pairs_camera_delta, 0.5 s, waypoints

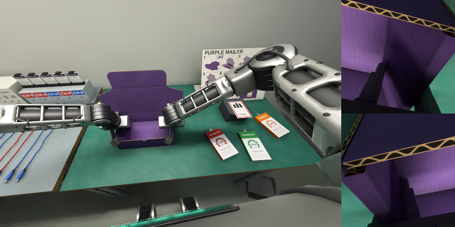R 1 64 600, -3 28 96, -100 7 -5, 9. L -229 70 570, -2 31 95, -100 7 -4, 38. Base. Head -9 50. Camera 521, 0 -65 -76

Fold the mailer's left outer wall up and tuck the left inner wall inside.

R: position x=+1 y=+7 z=+10 rotation rx=+0.5 ry=-0.3 rz=-0.2 grip=-1 | L: position x=-15 y=+0 z=+5 rotation rx=+2.0 ry=-4.8 rz=+4.1 grip=-25 | base forward=+0 left=+0 turn_left=+0.0
